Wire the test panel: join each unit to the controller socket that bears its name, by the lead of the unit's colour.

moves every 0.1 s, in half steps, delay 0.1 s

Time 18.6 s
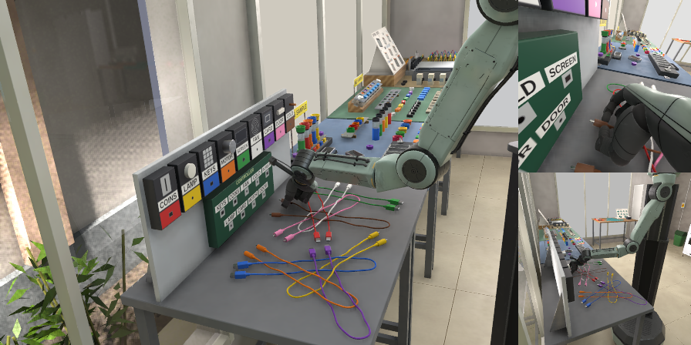C521 R510670613457588519547504588000t523542628i527568630m508554574r486552566e588606517

R556492565500480500500t502510495i502492495r500500501
R551496572500486500500t501512494i502490494
R544496575500492500500t502514493i502488493
R542496577500494500500t502517491i503484491
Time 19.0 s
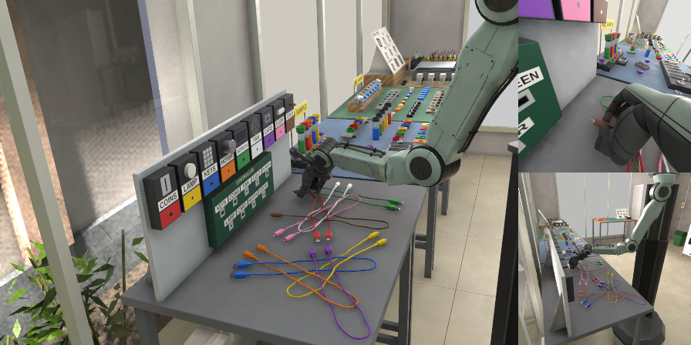C521 R523668628455588512534504594000t523542628i525568630m508554575r486552567e594605525

R541496578502494499500t502519490i504482490
R541496578502496499500t502521489i504481488
R539496579501496502500i504480488
R539496576501496502500
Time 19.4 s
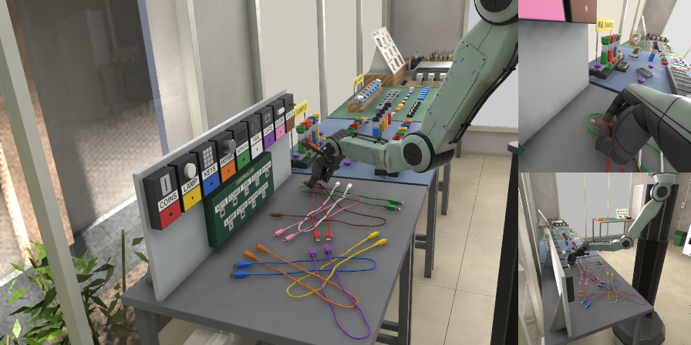C521 R532667646454588510529504596000t522543628i525568630m508554575r486552567e594600537

R538490575t503521488
R530474561
R518456544
R506438526502506499500t503520489i504481488
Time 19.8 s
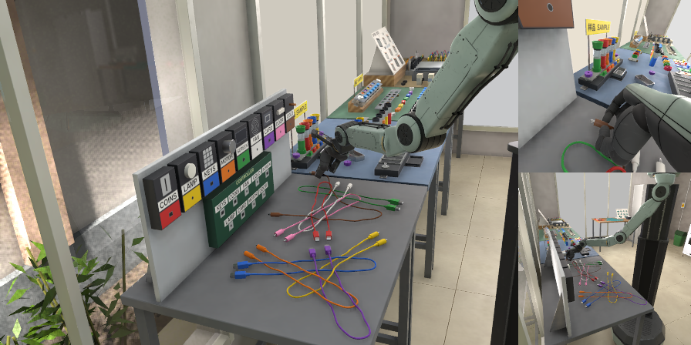C521 R539663661453588510528504596000t522543628i525568631m508554575r486552567e594593548

R499420514502510499500t502516492i503485491m500500499r500501499
R498412504500510497500t501512495i502489494
R499406498499510496500t502513494i503487493
R496402493499512496500t502516492i503485492r500499500
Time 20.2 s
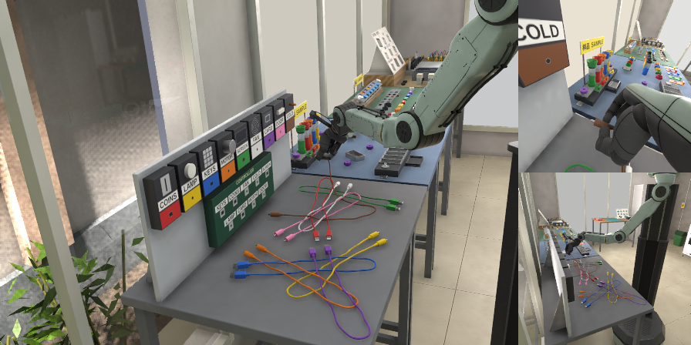C521 R540646664456589514534503594000t522542629i525568631m508554575r486553566e593593547

R492402491501514494500t503518490i503483490m500500501r500499501
R476412493501514492500t503520488i502482488
R457426499498512491500t504522487i504480487
R450454508498508494500
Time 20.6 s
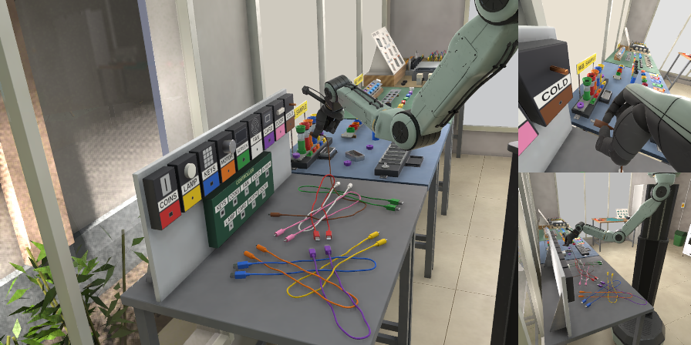C521 R537625663461590518544501590000t522542628i525567631m508554575r486552567e587590549

R455480514499506496500
R468494511
R482498507t503518490i504483489
Rt502514493i503487492m500500499r500501499
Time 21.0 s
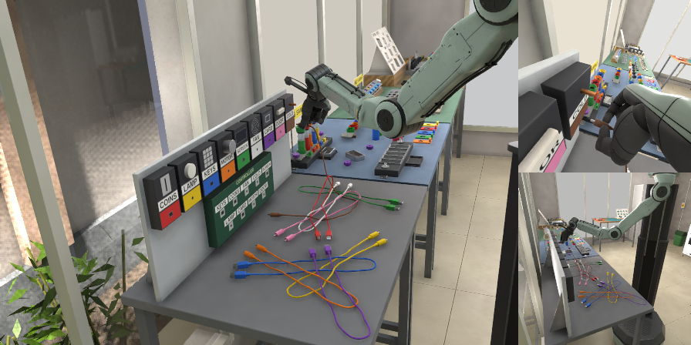C521 R528621665465592519547500588000t522543629i524567631m508554575r486552567e581585553

Rt501510495i502490495
R500500500
hold
hold
